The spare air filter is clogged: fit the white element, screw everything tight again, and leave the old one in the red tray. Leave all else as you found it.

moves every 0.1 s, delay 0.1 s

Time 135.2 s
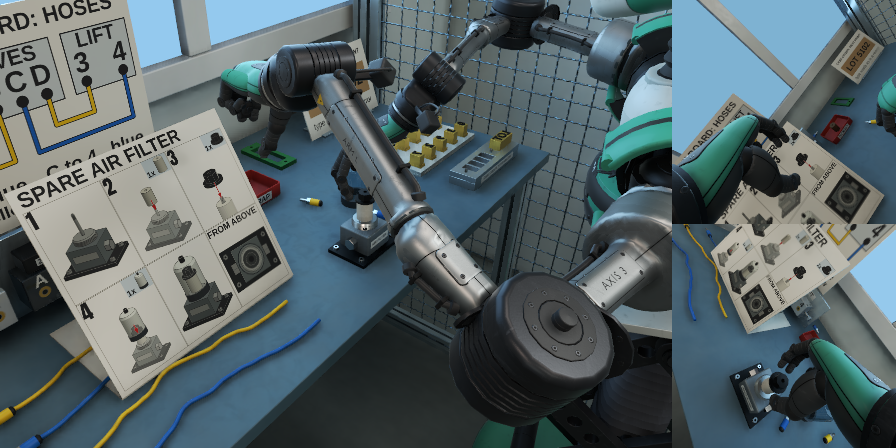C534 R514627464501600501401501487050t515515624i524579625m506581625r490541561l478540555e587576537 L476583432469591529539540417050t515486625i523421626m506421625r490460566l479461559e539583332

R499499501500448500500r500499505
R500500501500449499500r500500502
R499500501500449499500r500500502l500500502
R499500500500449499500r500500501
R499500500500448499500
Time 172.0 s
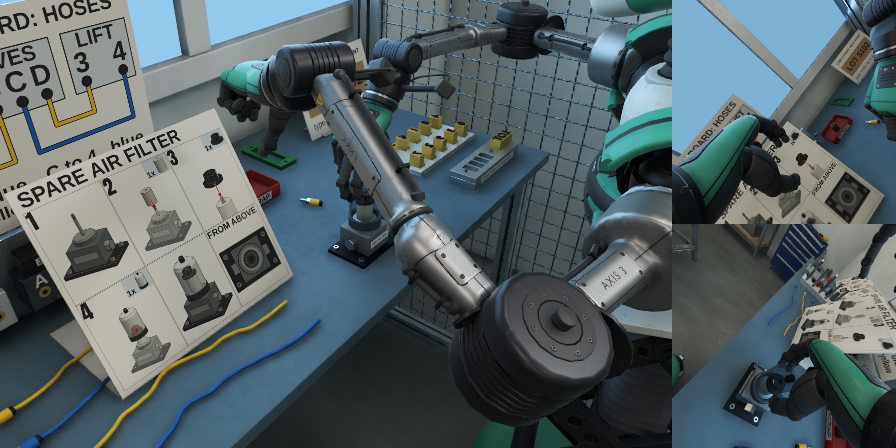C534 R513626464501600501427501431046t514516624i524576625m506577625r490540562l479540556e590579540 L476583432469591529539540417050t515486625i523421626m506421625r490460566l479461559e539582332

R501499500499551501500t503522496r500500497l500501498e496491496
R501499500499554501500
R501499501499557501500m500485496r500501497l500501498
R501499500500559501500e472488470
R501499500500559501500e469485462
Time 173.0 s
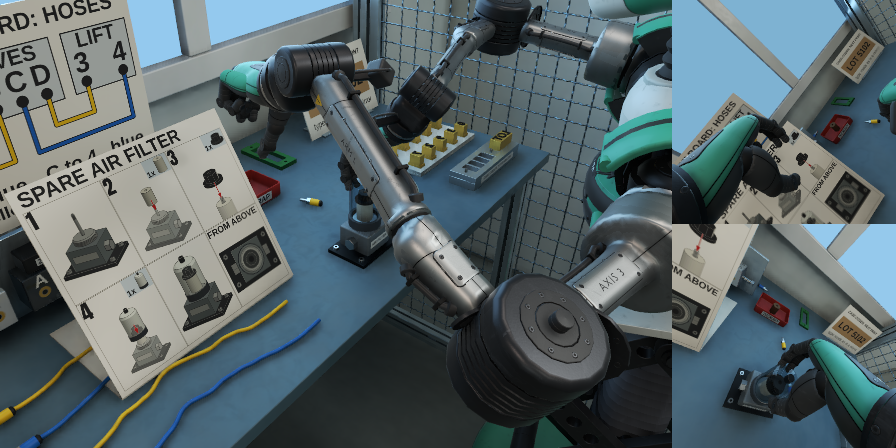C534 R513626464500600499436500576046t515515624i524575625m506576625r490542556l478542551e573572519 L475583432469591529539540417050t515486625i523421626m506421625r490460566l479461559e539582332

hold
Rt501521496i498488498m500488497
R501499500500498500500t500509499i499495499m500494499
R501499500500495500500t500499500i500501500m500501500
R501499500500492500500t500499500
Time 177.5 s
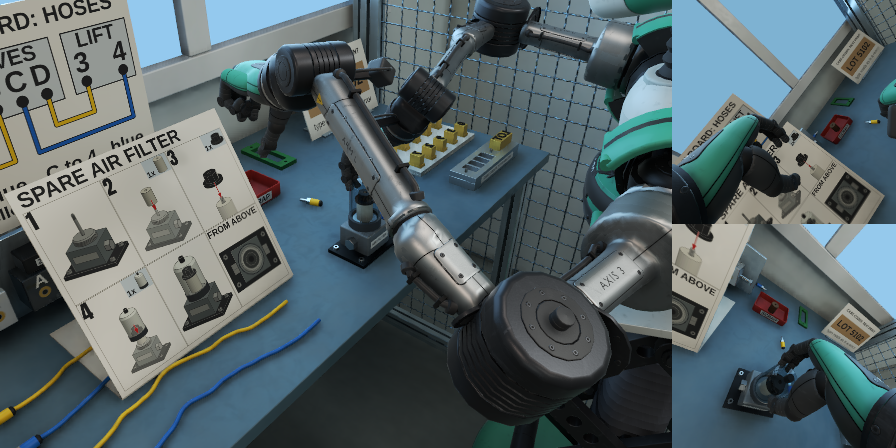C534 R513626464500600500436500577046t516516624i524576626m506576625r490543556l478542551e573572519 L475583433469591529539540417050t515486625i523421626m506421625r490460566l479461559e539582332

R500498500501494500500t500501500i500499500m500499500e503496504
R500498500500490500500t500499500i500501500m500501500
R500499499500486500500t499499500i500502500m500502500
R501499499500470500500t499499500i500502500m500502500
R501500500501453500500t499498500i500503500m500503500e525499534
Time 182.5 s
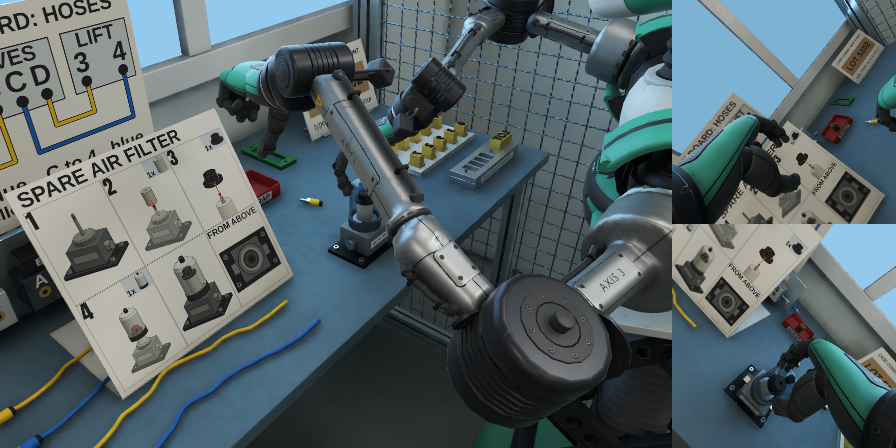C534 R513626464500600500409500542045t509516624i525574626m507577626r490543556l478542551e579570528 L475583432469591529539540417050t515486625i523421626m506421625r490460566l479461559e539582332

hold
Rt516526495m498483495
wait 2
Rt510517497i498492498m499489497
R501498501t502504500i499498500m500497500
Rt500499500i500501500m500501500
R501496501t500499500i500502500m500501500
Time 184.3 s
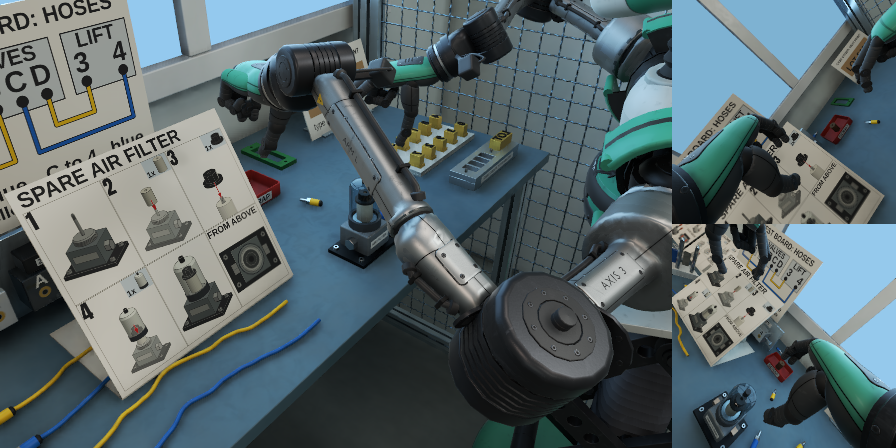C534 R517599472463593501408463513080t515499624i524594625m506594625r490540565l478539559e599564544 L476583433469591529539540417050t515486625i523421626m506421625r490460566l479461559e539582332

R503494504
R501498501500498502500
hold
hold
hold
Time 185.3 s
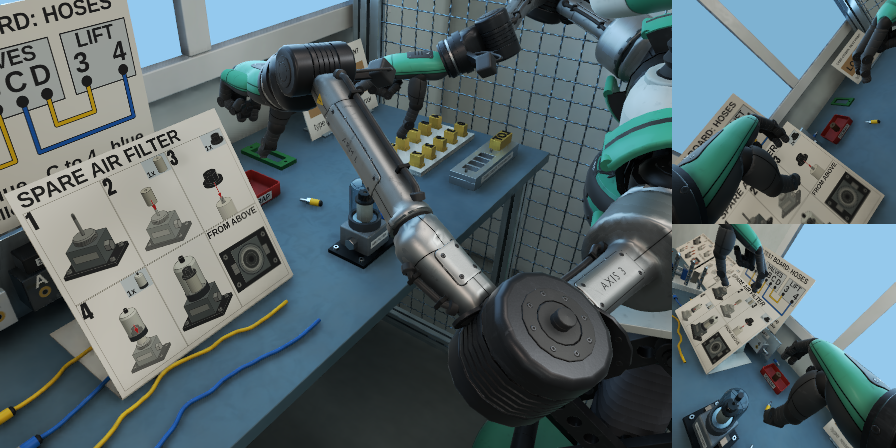C534 R517598473458591499410458509080t515499624i524594625m506594625r490540566l478539559e602566546 L476583432469591529539540417050t515486625i523421626m506421625r490460566l479461559e539582332

hold
hold
hold
hold
hold
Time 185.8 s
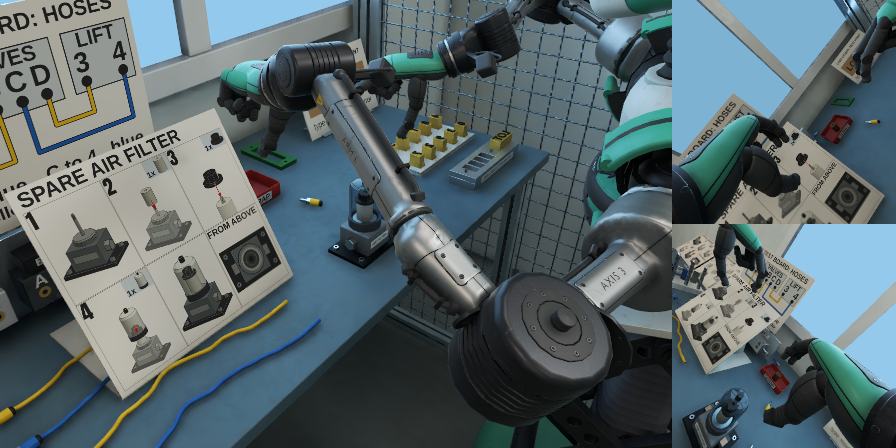C534 R517598473458591499410458509080t515499624i524594625m506594625r490540566l478539559e602566546 L476583432469591529539540417050t515486625i523421626m506421625r490460566l479461559e539582332

done
